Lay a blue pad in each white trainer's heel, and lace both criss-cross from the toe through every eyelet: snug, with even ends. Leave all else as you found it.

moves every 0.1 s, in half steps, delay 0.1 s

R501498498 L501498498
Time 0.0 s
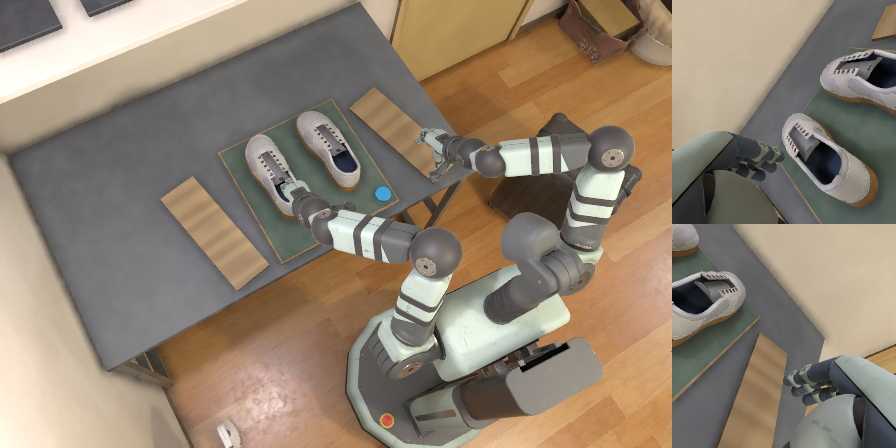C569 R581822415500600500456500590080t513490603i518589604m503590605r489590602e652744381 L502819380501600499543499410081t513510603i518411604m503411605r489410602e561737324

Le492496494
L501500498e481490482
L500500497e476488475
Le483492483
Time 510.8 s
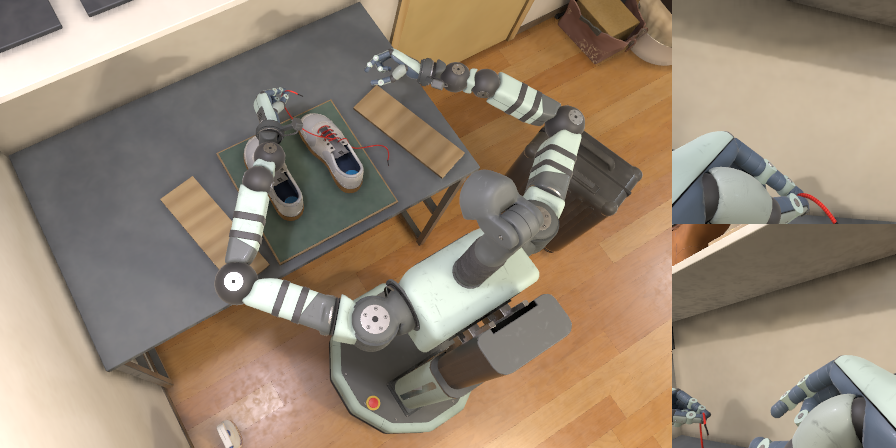C569 R542791453413535465452460578011t513521604i513554605m505536562r492534555e661798427 L490799445554540574573522435000t513464604i514456606m505463556r492465550e469796324

R509536508529476487500t501506499i501494498m500500499r500500499 L496538492481508526500
R506536508530476486500t500501500i499500500m500500501r500500501 L499536492481508526500
R505536507530478486500i499500500r500500501 L499536492480510527500
R502536504530478486500t500503500i500497500m501500500r500500499 L499536492481510529500
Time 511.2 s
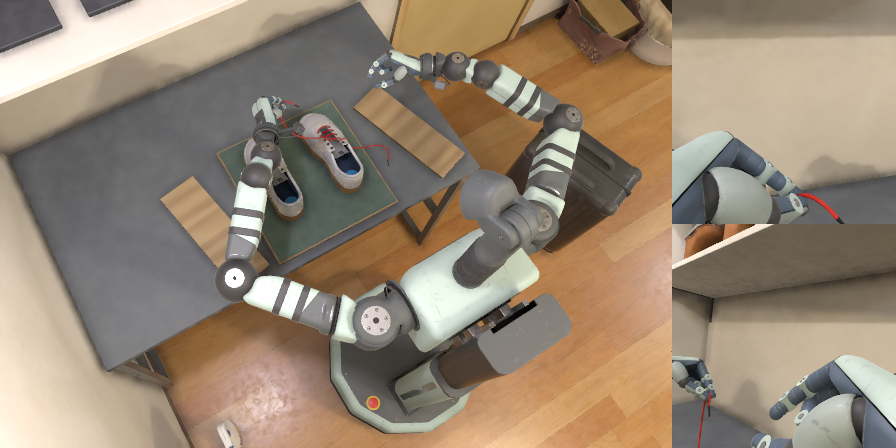C569 R545800456425553460434450557007t513524604i513551604m505536561r492534555e659797428 L489809443547562563563526427000t513464604i514456606m505463556r492465550e469793325

R499536502530478486500t500501500i500501500m501500500r500500499 L502538491481510529500
R494536501530476486500 L505538491481508526500e506494521
R493538499528476485500r500500501e459486512 L510536490481508526500e508494522
R487538497530476486500 L516536490481508526500e509492523
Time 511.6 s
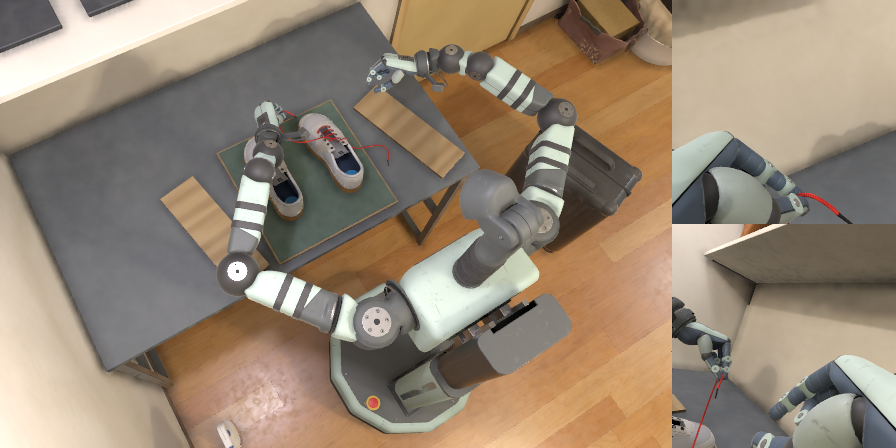C569 R545808457438568462422448534007t513525604i513553605m506536562r492534555e654794429 L489818442537578551552528419000t513464604i514456606m505463556r492465550e470791328

R484542494530478486500 L523536488480510527500
R482538493530478486500 L535532490483510527500
R481538492530478486500 L544532487483508527500
R479538491530478486500 L553528486484508523500
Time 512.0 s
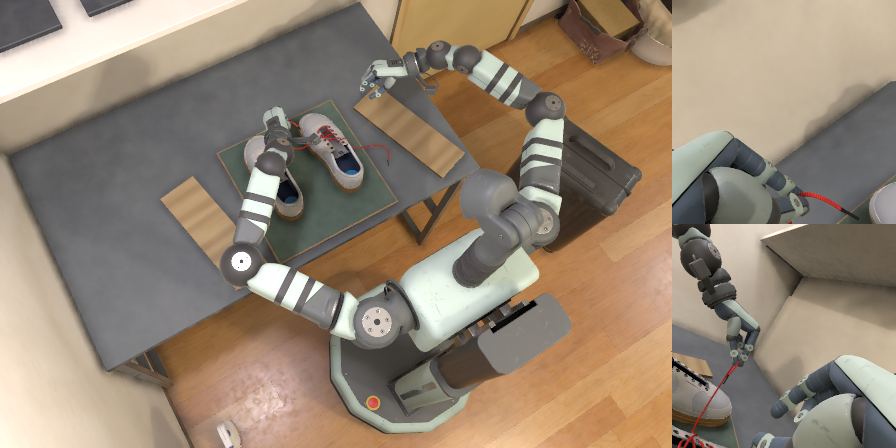C569 R542818457452582469413452510008t513524604i513554605m506536562r492534556e646791431 L493826440523590538542526413000t513464604i514456606m505463556r492465550e472788332

R479540491530478486500 L557524487485506521500
R479540491530476486500 L560522487486506520500
R481536492527478486500 L559520489486506520500
R487528494522484489500 L546516491490506515500
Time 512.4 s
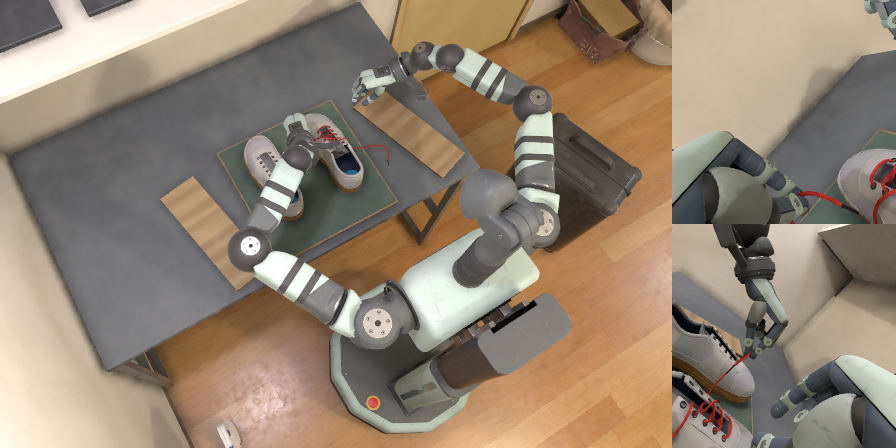C569 R538826456465591480409462485008t513524604i513554605m506536562r492534556e636786432 L504832437510596527533522408000t513464604i514456606m505463556r492465550e476784340

R492518494514490493500 L532510493494504511500
R497508495 L518504494
R498500496 L505500497499500502500
hold
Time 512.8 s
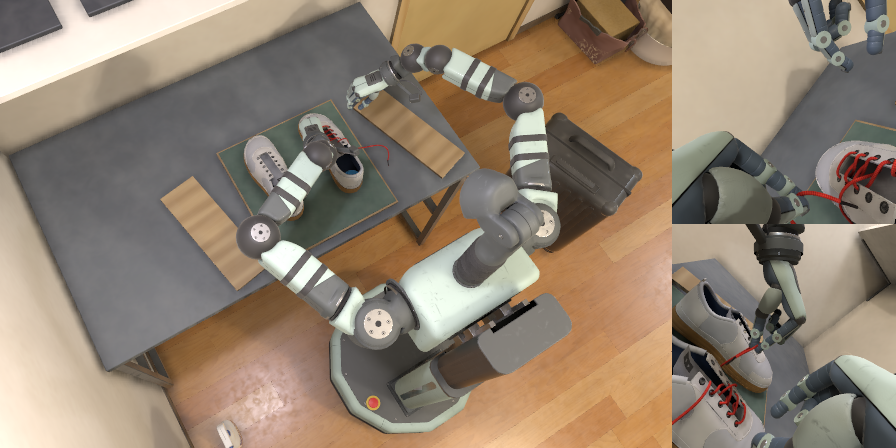C569 R536831455472595487409469474008t513524604i513554605m506536562r492534556e630784432 L510835436502598522529520406000t513464604i514456606m505463556r492465550e480782345

L500498497
hold
hold
hold
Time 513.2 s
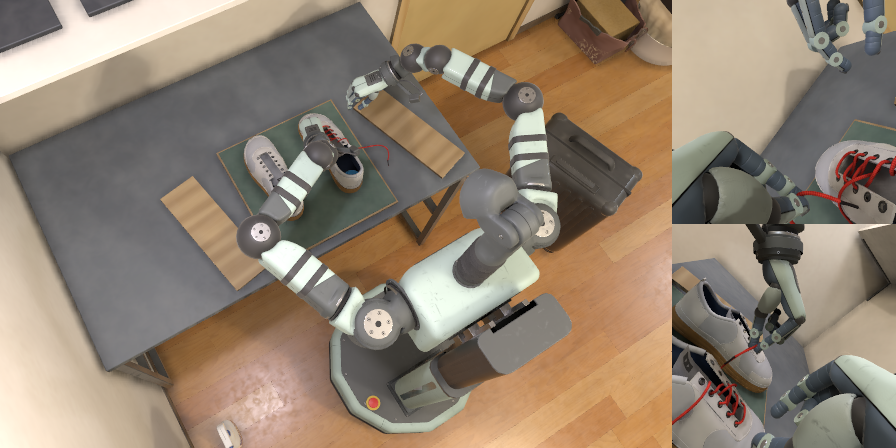C569 R536831455472595487408469474008t513524604i513554605m506536562r492534556e630784432 L510835435502598521529520406000t513464604i514456606m505463556r492465550e480782345

hold
L500498500501500496500
L500500500502500488500
L497500500502500478500e484526484
